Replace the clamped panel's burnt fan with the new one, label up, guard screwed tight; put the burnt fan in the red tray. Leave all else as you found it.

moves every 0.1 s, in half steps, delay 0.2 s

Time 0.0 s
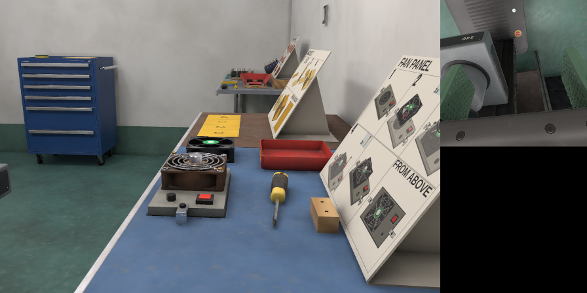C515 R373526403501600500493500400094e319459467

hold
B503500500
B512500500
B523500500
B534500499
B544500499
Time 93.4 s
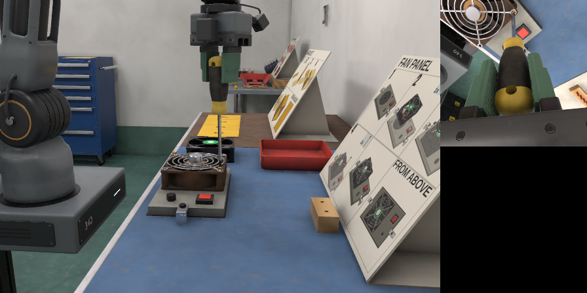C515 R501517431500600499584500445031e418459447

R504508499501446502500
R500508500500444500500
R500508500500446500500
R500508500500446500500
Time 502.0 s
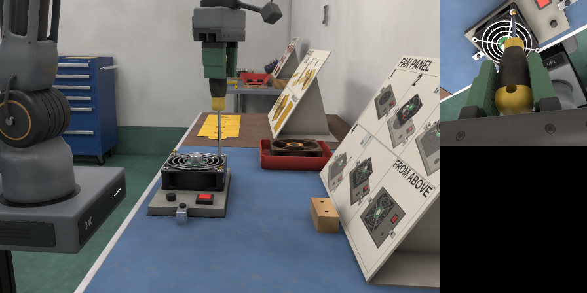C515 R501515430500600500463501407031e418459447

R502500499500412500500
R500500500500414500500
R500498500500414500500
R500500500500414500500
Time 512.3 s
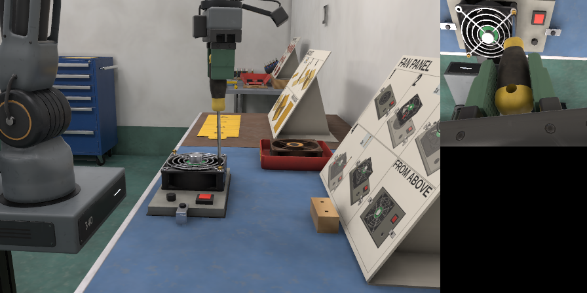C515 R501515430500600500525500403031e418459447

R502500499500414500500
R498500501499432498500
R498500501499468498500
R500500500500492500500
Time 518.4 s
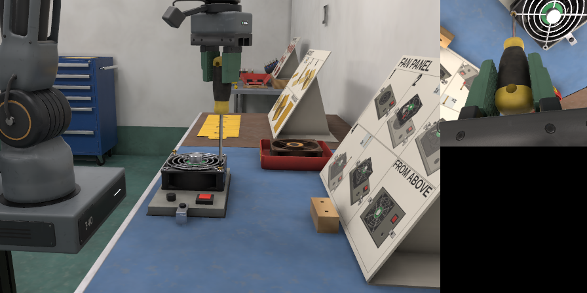C515 R501517430500600500421500561031e418459447

R500498500500492500500
R500496500500496500500
R501496497
R497494499
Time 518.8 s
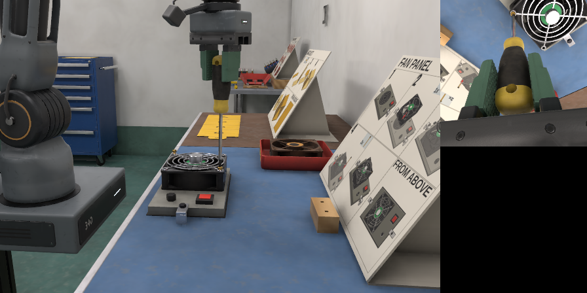C515 R500516430500600500418500557031e418459447

R500496500
hold
hold
hold
hold
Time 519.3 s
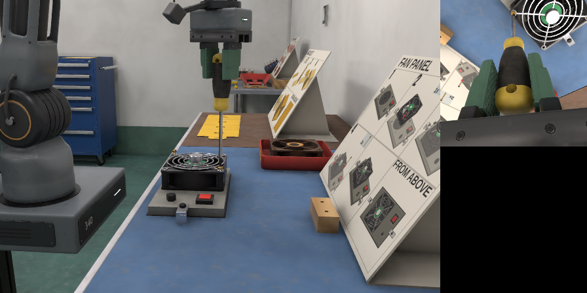C515 R500516430500600500418500557031e418459447

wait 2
R500498500
R500498500500480500500
R500500500500446500500
R500500500500424500500
R500500500500416500500
R501500502500414500500
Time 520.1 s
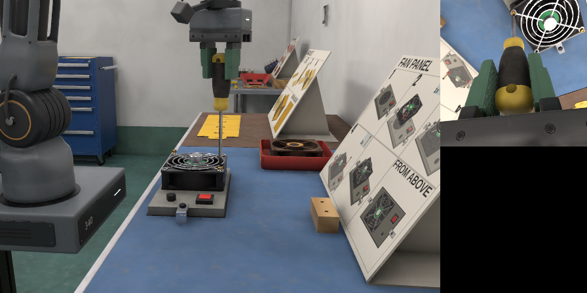C515 R500515430500600500406500534031e418459447

R501500502500414500500
R500500500500414500500
R499500498500414500500
R500500500500416500500
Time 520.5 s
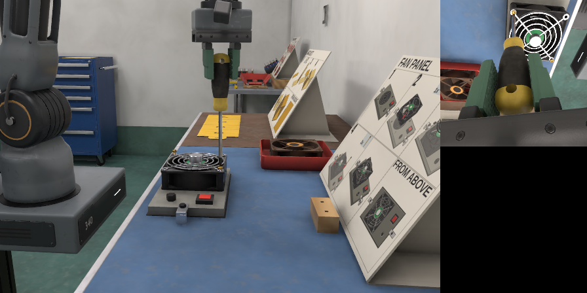C515 R501516430500600500404500471031e418459447

R500500500500414500500
R500500500500414500500
R500498500500414500500
R500498500500414500500
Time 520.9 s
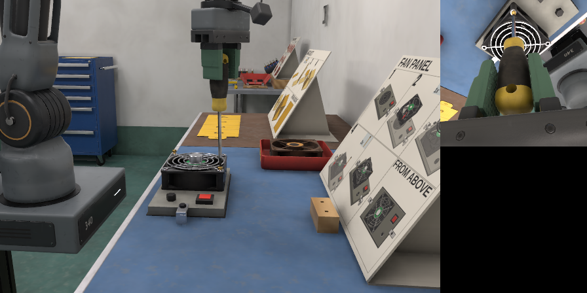C515 R501516430500600500440500420031e418459447

R500500500500414500500
R500500500500414500500
R502500499500414500500
R502498499500414500500
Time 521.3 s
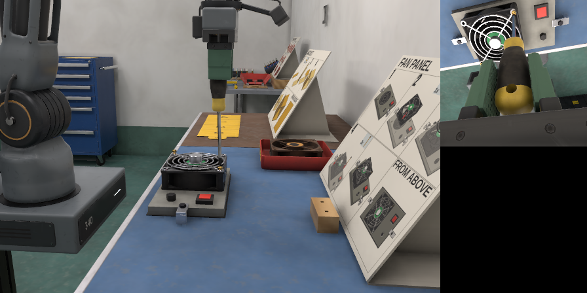C515 R501516430500600500500500400031e418459447

R500500500500414500500
R500500500500414500500
R500500500500414500500
R500500500500432500500
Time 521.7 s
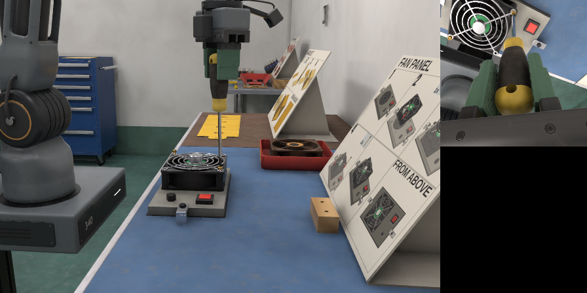C515 R501516431500600500560500420031e419459447

R500500500500466500500
hold
hold
hold
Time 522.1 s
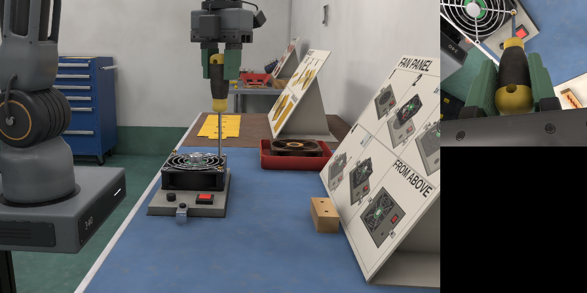C515 R501516431500600500586500449031e419459447

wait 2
R498502501
R498504501
R500504500
R500506500
R500506500
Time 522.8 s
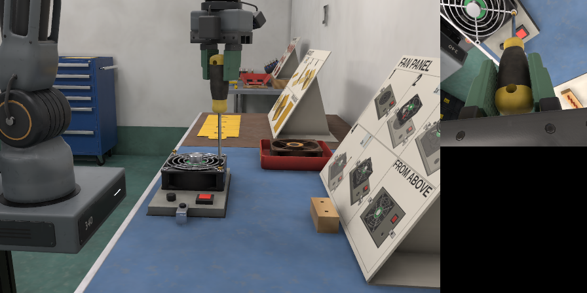C515 R501516431500600500586500449031e418459447

R500506500
hold
hold
hold
R500504500
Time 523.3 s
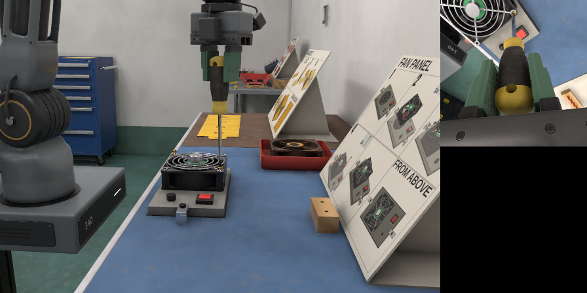C515 R501517431500600500586500449031e419459447

hold
R500506500
hold
R500508500
hold
R497508499502512499500
R498506501500532500500
R502508499501548502500
R502508499501554502500
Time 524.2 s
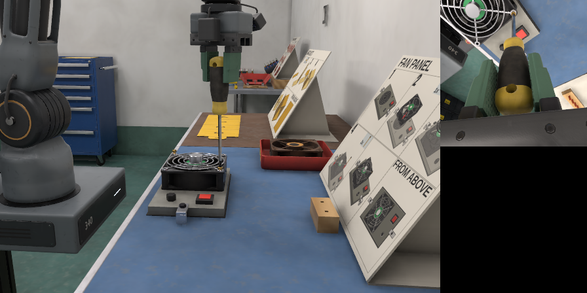C515 R501517431500600500584500446031e418459447

R502508499501554502500
R498508501500554500500
R498508501500556500500
R499508503500554500500
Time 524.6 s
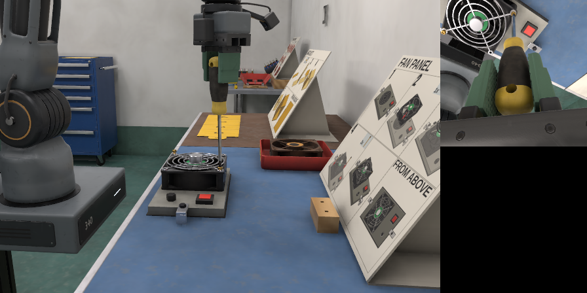C515 R501517430500600500559500419031e419459447

R503508501501554502500
R503508501501554502500
R501508497503556501500
R497508499502556499500
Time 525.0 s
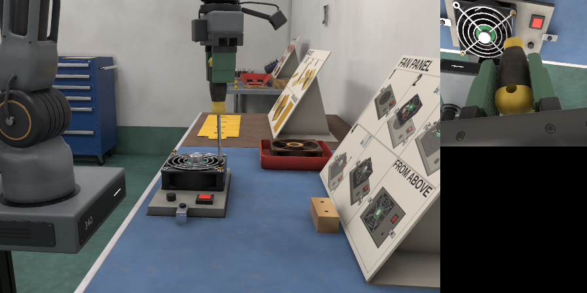C515 R501517430500600500522500403031e418459447

R501508502500554500500
R499508503500554500500
R503508501501554502500
R501508497503554501500
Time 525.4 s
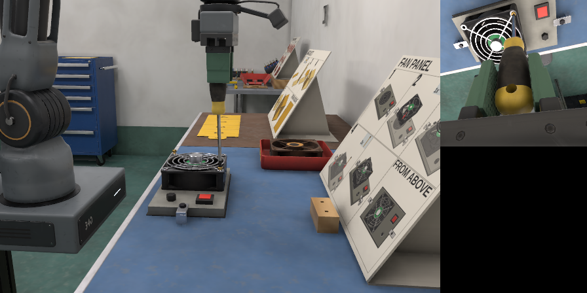C515 R501517430501600500482500402031e418459447

R501508497503554501500
R500508500500554500500
R500508500500556500500
R500508500500556500500
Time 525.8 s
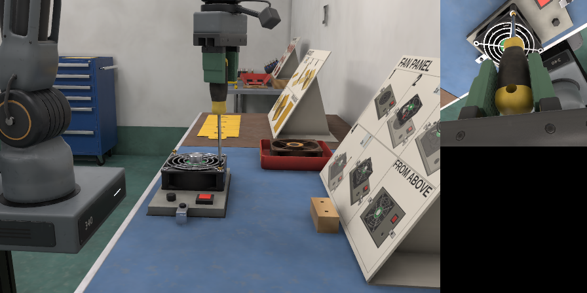C515 R501517430500600501445501416031e419459447

R500508500500554500500
R500508500500554500500
R500508500500554500500
R502508499501554502500
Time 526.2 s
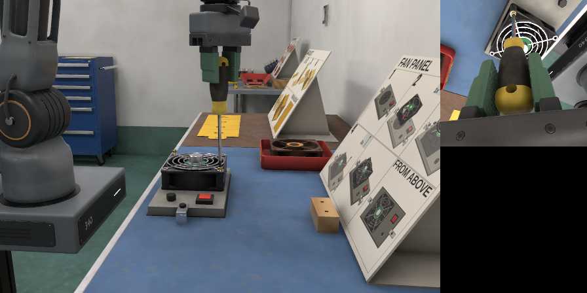C515 R501517430501600500417501445031e418459447

R502508499501554502500
R500508500500554500500
R500508500500556500500
R500508500500554500500
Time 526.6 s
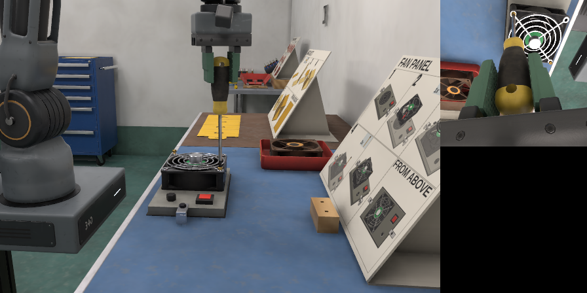C515 R501517430500600500402500481031e418459447

R502508499501554502500
R500508500500554500500
R500508500500554500500
R500508500500554500500
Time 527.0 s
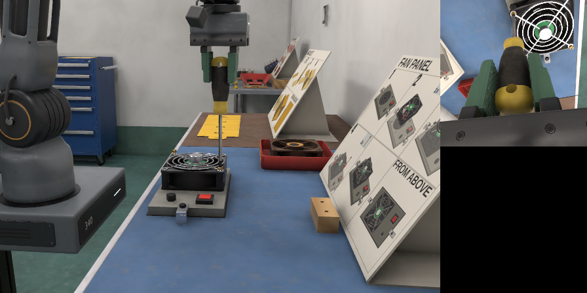C515 R500517430500600500402500521031e418459447

R502502499501542502500
R503498501499516503500
R501496502498498501500
R500496500500492500500
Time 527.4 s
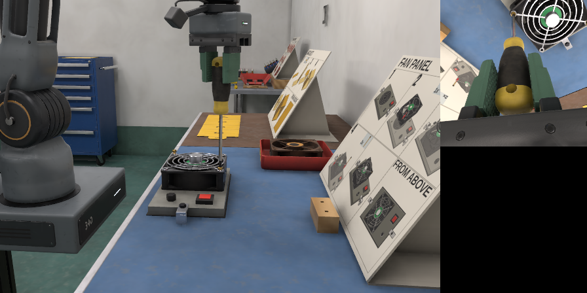C515 R500517430500600500416500554031e418459447

R500498500500492500500
R501498502
R499496503
R500494500
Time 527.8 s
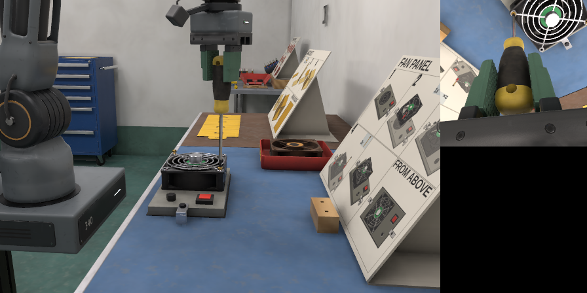C515 R501517430500600500414500552031e418459447

hold
R500498500
hold
hold
